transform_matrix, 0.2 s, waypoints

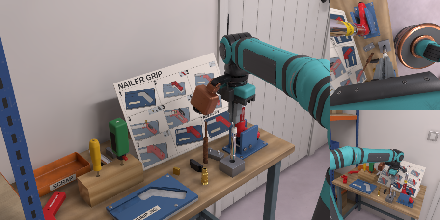R 374 300 955, 0 0 -100, -35 -94 0, 5. Base. Camera -683 -73 1615, 75 44 -49, 48 -87 -4
matrix: 0.936 -0.352 0.001 0.374 -0.352 -0.936 -0.005 0.300 0.003 0.004 -1.000 0.955; gripper: 0.005
base: 0.000 0.000 0.000

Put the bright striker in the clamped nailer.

matrix: 0.936 -0.353 0.002 0.377 -0.353 -0.936 -0.005 0.298 0.003 0.004 -1.000 1.027; gripper: 0.000
